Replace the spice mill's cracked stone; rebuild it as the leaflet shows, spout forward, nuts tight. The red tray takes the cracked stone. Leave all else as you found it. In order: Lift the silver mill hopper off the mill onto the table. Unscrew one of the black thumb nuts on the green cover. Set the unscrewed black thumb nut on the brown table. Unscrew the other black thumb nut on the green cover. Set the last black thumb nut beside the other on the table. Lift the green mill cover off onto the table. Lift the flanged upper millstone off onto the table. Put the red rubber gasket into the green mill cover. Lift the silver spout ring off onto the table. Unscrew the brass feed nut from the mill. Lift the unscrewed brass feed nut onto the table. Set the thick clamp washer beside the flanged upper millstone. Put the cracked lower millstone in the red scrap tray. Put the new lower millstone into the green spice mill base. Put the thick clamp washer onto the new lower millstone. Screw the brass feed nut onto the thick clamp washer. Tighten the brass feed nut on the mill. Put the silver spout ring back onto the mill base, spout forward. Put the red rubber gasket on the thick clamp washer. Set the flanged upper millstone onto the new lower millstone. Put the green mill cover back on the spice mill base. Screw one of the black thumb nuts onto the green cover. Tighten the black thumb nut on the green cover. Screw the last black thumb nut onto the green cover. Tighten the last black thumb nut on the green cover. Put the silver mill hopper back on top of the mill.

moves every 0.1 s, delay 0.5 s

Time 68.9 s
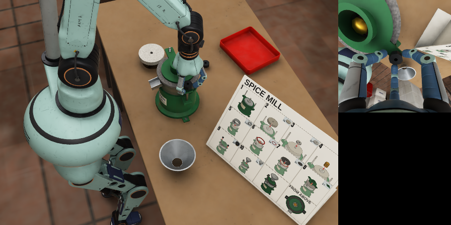C555 R512769463500600500543500410039t500473646i524514646m476513647e450646465

R500500501500552500500
R501500500500551500500
R501500500500548500500
R501500500500530500500
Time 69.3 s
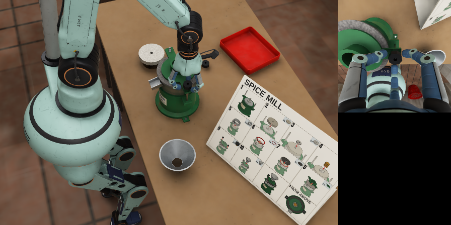C555 R512769464500600500467500406039t500473646i524514646m476513647e450646465

R500500500500510500500
hold
hold
R500500500500499500500t500505500i496497500m504498500
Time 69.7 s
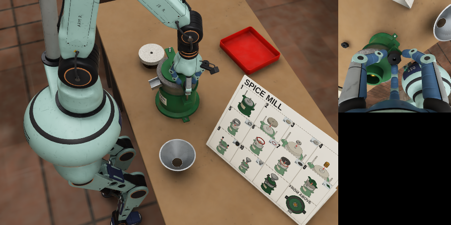C555 R512769464500600500410500457039t500473646i524514646m476513647e450646465

R500500501500498500500
R500500501500498500500t500505500i496498500m504498500
R500500500500498500500t500499500i496498500m504498500
R500500500500498500500t500499500i496498500m504498500
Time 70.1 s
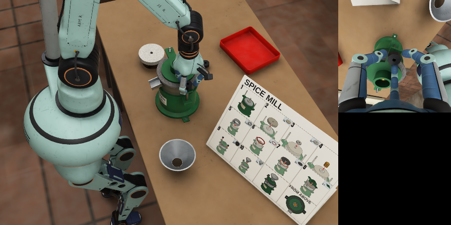C555 R513769464500600500401500483039t500473646i524514646m476513647e450646465

R499500500500495500500t500504498i496497498m504498498
R499500500500479500500t500512496i488493494m511494494
R500500500500462500500m511494494
R500500500500453500500t500512495i486491492m513493493
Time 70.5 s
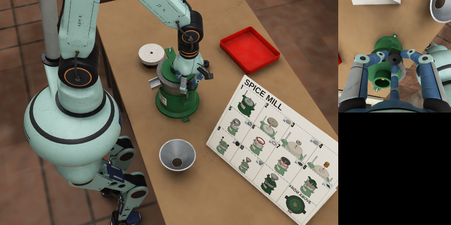C555 R513769464500600500402500481031t500476647i520512647m480512647e450646465

R499499500500450500500t500513495i484489491m515492492
R499499500500449500500t500515493i481487489m518490490
R499500500500449500500t500517492i479486486m520489488
R499500500500449500500t500519490i476484484m522488486
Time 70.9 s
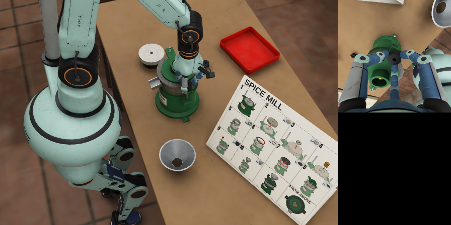C555 R512769464500600500406500466026t500477646i518511646m483509646e450646465

R499499500500449500500t500519490i475483483m523488485
R499499500500448500500
R499499500500447500500
R499499500500449500500i476483484
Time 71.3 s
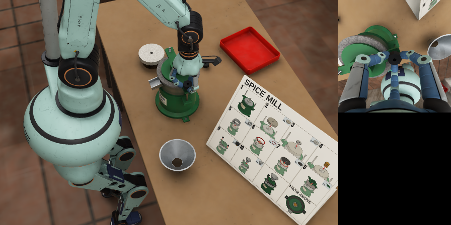C555 R513769464500600500454500411025t500479646i518512646m484509645e450646465

R499499500500449501500
R499499500500449501500
R499499500500448500500
R499499500500448500500
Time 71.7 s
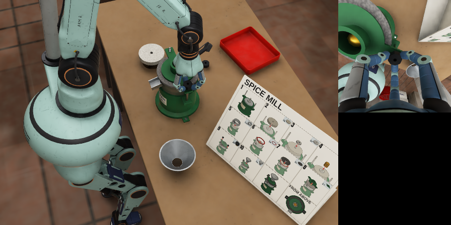C555 R513769463501600500531500405024t500480645i518512646m484509645e450646465

R499499500499448500500t500518491i476482483m524489485
R499499500499447500500
R498499500500449500500
R498499500500448501500
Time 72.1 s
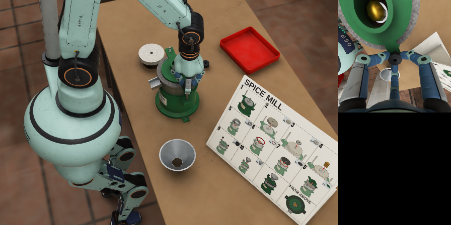C555 R513769463500600500589500454024t500480645i518512646m484509645e450646465

R498499501500448501500
R498499501500448500500
R498499500500448500500
R498499500499449500500
